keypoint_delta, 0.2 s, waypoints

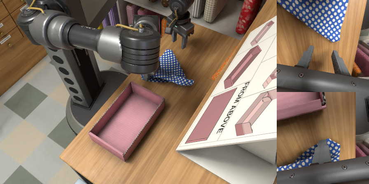R -32 874 662, 0 100 1, -83 0 56, 0. L 113 813 800, 0 100 0, -64 0 77, 47. Base. Camera 887, -6 83 56, 100 8 0

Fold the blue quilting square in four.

R494502495500500500500500500 L498503499500499499501499499 B500500500
